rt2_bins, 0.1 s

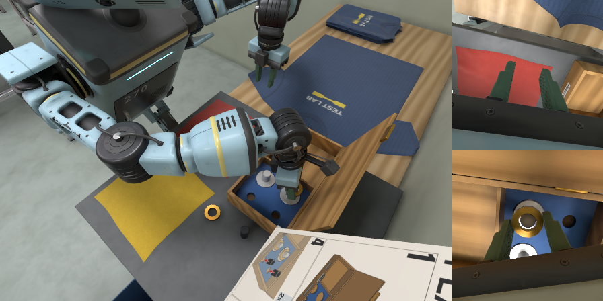R 676 2 923, 25 9 -96, 33 -94 0, 43. L 420 234 996, 0 0 -100, 100 -1 0, 36. Base. Camera 718 -310 1464, -38 44 -81, 77 63 -2

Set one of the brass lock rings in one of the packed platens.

0 128 128 126 128 128 128 178 128 128 128 128 128 128 172 128 128 128
